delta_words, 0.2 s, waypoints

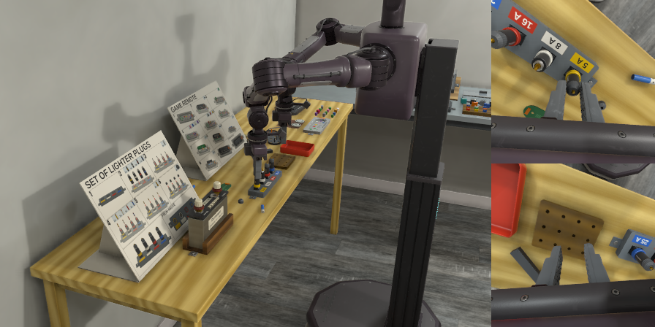R 153 753 1990, 0 100 0, 3 0 -100, 28. L 46 784 1723, 0 100 0, 16 0 -99, 18. Base. Camera 1661, 0 40 92, 100 -1 0

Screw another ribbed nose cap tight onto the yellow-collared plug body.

R right 0 L right 0 cw 29 close 5 B500500500
